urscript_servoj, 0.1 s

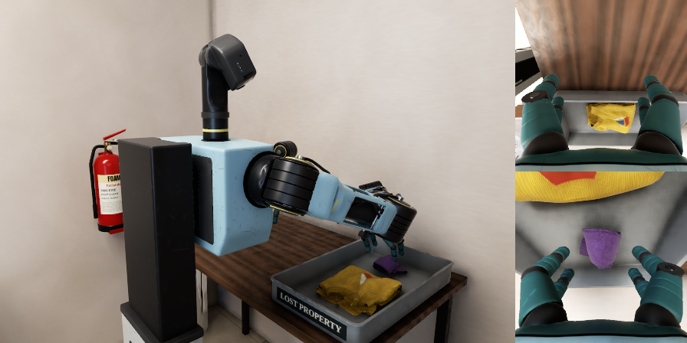R joints 67 20 -74 68 50 -77 -39, 633 -121 86, 35 -5 -94, 8 100 -3, 85, tips 19 -51 131, 19 50 131, -19 50 131, -19 -50 131. L joints 72 43 -69 116 -98 101 70, 413 127 192, 0 -4 -100, 100 1 0, 112, tips 18 66 131, 19 -66 131, -19 -66 131, -19 66 131. Torso joints 740. Base. Camera -401 -703 562, 63 76 -18, 77 -64 0
servoj([1.1668, 0.3502, -1.2837, 1.1798, 0.8718, -1.3378, -0.6752]) # right
rq_move(62) # right
set_thumb([0.019, -0.051, 0.131]) # right
set_index([0.019, 0.050, 0.131]) # right
set_middle([-0.019, 0.050, 0.131]) # right
set_ring([-0.019, -0.050, 0.131]) # right
servoj([1.2495, 0.7535, -1.2055, 2.0321, -1.7103, 1.7641, 1.2270]) # left
rq_move(0) # left
set_thumb([0.018, 0.066, 0.131]) # left
set_index([0.019, -0.066, 0.131]) # left
set_middle([-0.019, -0.066, 0.131]) # left
set_ring([-0.019, 0.066, 0.131]) # left
set_torso([0.740])
set_base([0.000, 0.000, 0.0000])

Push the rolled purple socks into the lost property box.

servoj([1.1704, 0.3220, -1.3059, 1.1444, 0.8431, -1.3332, -0.6804]) # right
rq_move(61) # right
set_middle([-0.019, 0.051, 0.131]) # right
set_base([0.000, 0.000, 0.0002])
